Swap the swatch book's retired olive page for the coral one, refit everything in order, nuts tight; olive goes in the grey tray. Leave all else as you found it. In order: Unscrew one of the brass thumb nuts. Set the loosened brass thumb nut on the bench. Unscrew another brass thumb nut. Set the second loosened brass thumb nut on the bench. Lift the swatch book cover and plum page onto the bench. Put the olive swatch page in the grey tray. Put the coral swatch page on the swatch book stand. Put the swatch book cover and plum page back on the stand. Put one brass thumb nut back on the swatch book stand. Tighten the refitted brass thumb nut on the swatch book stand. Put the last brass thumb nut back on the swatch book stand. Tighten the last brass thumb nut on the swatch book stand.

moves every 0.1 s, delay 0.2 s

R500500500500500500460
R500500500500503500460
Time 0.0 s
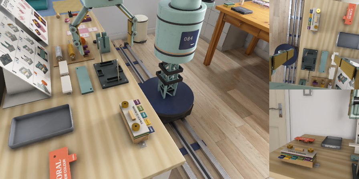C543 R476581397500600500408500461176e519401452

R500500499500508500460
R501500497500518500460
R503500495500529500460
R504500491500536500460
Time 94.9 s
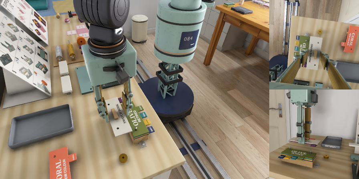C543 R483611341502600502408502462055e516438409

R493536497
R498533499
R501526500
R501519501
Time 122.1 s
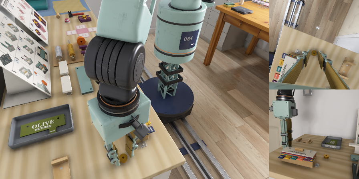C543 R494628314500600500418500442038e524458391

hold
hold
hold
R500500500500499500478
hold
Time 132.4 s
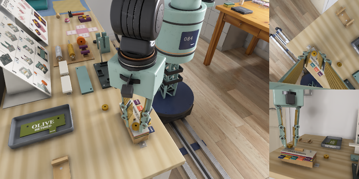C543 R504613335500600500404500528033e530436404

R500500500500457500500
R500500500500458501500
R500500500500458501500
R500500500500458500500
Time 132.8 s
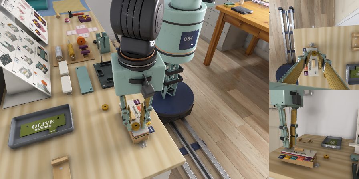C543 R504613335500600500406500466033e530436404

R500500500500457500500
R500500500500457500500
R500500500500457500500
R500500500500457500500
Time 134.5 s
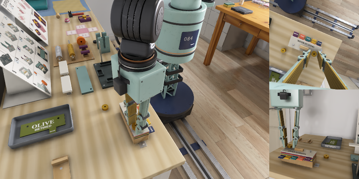C543 R504615335500600500559500420033e530437403

hold
hold
hold
R500500500500508500500
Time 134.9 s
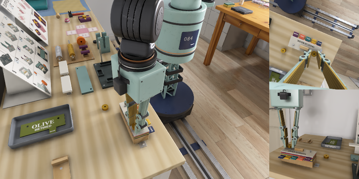C543 R504615335500600500559500420025e530437403

R500500500500524500500
R500500500500537500500
R500500500500542500500
R500500500500543500500
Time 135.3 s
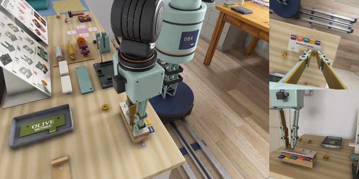C543 R504615335500600500533500406025e530437403

R500500500500542500500
R500500500500542500500
R500500500500542500500
R500500500500543500500
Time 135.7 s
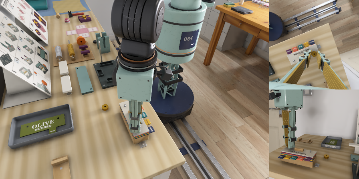C543 R504615335500600500473500404025e530437403

R500500500500543500500
R500500500500542500500
R500500500500542500500
R500500500500543500500
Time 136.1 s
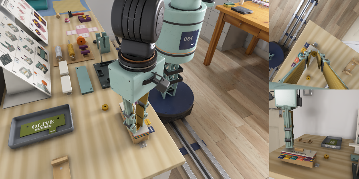C543 R504615335500600500422500437025e530437403

R500500500500543500500
R500500500500542500500
R500500500500542500500
R500500500500543500500
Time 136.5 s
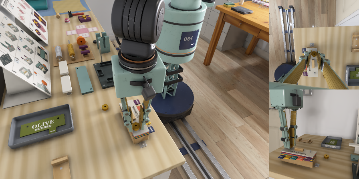C543 R504615335500600500400500494025e530437403

R500500500500543500500
R500500500500543500500
R500500500500542500500
R500500500500542500500
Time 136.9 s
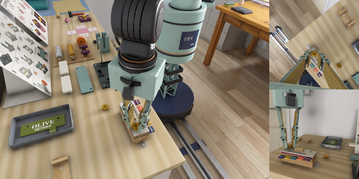C543 R504615335500600500415500553025e530437403

R500500500500543500500
R500500500500543500500
R500500500500543500500
R500500500500542500500
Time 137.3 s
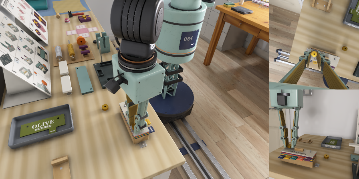C543 R504615335500600500461500592025e530437403

R500500500500542500500
R500500500500542500500
R500500500500543500500
R500500500500542500500
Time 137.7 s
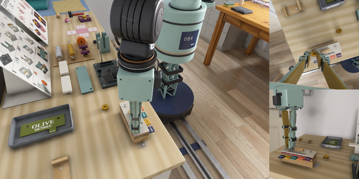C543 R504615335500600500521500598025e530437403

R500500500500542500500
R500500500500543500500
R500500500500543500500
R500500500500542500500
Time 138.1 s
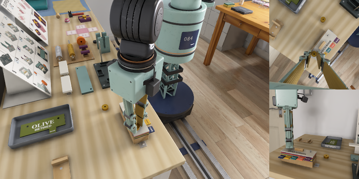C543 R504615335500600500574500567025e530437403

R500500500500542500500
R500500500500543500500
R500500500500542500510
R500500500500530500508
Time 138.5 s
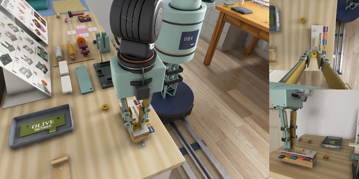C543 R504615335500600500599500512025e530437403

R500500500500514500500
hold
hold
hold
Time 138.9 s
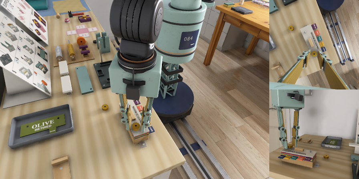C543 R504615335500600500599500484033e530437403

hold
hold
R500497500500492500500
R500494500500482500500
R500495500500470500500
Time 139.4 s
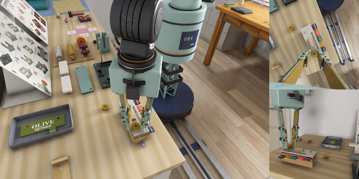C543 R504615335500600500599500489033e530437403

R500498500500462500500
R500500499500458500500
R500500500500457500500
R500500500500457500500
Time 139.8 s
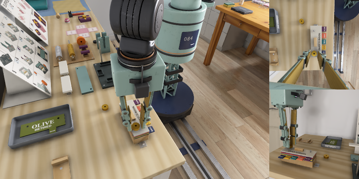C543 R504613335500600500593500538033e530436404

R500500500500457500500
R500500500500457500500
R500500500500457500500
R500500500500458500500
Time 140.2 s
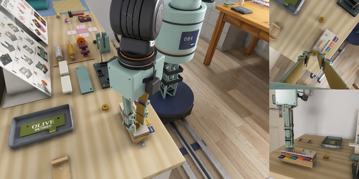C543 R504613335500600500553500585033e530436404

R500500500500458500500
R500500500500457500500
R500500500500457500500
R500500500500458500500
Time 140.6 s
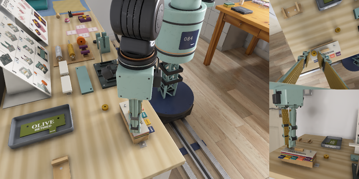C543 R504613335500600500494500600033e530436404

R500500500500457500500
R500500499500457500500
R500500500500457500500
R500500500500458500500
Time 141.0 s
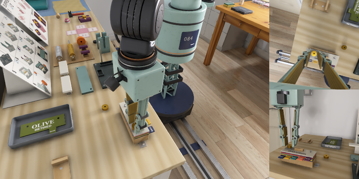C543 R504613335500600500437500578033e530436404

R500500500500458500500
R500500500500457500500
R500500500500457500500
R500500500500457500500
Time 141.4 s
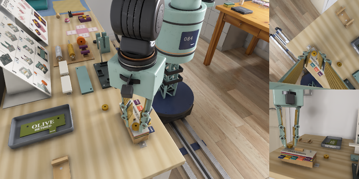C543 R504613335500600500404500527033e530436404

R500500500500458500500
R500500500500458500500
R500500500500457500500
R500500500500457500500
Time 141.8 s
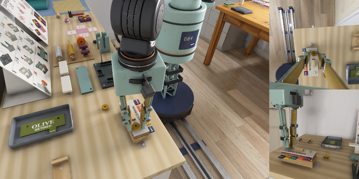C543 R504613335500600500406500467033e530436404

R500500500500457500500
R500500500500458500500
R500500500500457500500
R500500500500457500500
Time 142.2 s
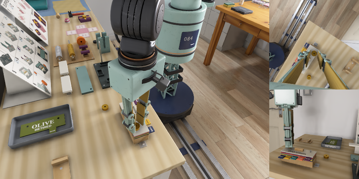C543 R504613335500600500443500418033e530436404

R500500500500458500500
R500500500500458500500
R500500500500457500500
R500500500500457500500
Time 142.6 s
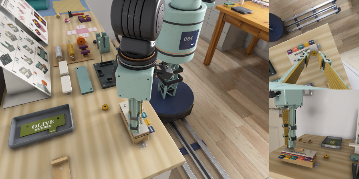C543 R504613335500600500501500400033e530436404

R500501500500462500500
R500504500500470500500
R500506500500481500500
R500504500500491500500
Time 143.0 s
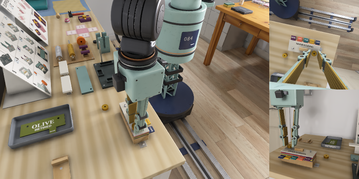C543 R504614335500600500553500415033e530437403

hold
hold
R500500500500501500483
hold
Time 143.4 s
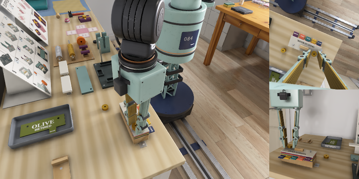C543 R504615335500600500559500420033e530437403

hold
hold
hold
hold
R500500500500507500500
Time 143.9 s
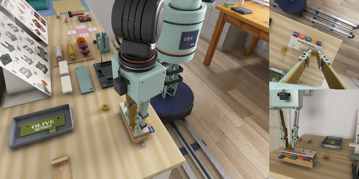C543 R504615335500600500559500419026e530437403

R500500500500523500500
R500500500500537500500
R500500500500543500500
R500500500500543500500
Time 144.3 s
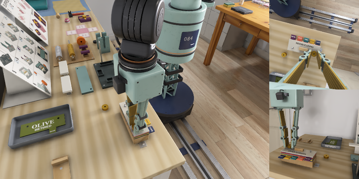C543 R504615335500600500534500406026e530437403

R500500500500542500500
R500500500500542500500
R500500500499543500500
R500500500499543500500
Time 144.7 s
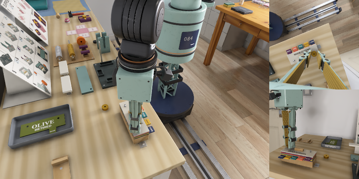C543 R504615335500600500473500404026e530437403

R500500500500543500500
R500500500500542500500
R500500500500542500500
R500500500500543500500
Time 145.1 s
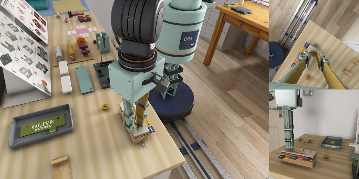C543 R504615335500600500422500437026e530437403

R500500500500543500500
R500500500500543500500
R500500500500542500500
R500500500500542500500
